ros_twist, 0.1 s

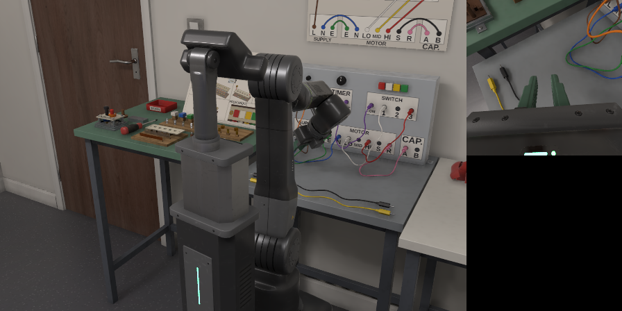R 449 174 104, 24 67 -71, 94 -33 1, 21. Base. Camera -795 -580 671, 71 59 -38, 63 -78 -2

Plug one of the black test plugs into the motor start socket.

twist: {linear: {x: -0.158, y: 0.141, z: -0.091}, angular: {x: 0.02, y: -0.01, z: 0.50}}
gripper: {position: 0.021}
cmd_vel: {linear: {x: 0.000, y: 0.000}, angular: {z: 0.00}}
